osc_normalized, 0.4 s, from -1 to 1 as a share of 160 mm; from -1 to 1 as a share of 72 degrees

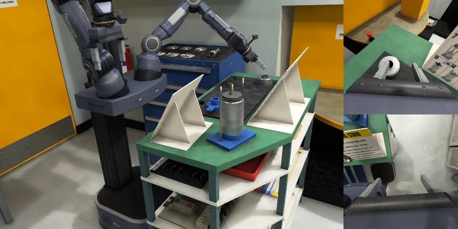R 343 -401 1217, 0 0 -100, 0 -100 0, 110. L 598 513 983, 63 36 -69, 49 -87 0, 62. Base. Camera 1067 -1106 1453, -52 75 -42, 84 54 -7

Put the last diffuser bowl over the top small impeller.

[0.000, 0.003, 0.001, 0.000, 0.000, 0.000, -1.00, -0.004, 0.268, -0.124, -0.001, -0.001, 0.006, -0.13, 0.000, 0.000, 0.000]
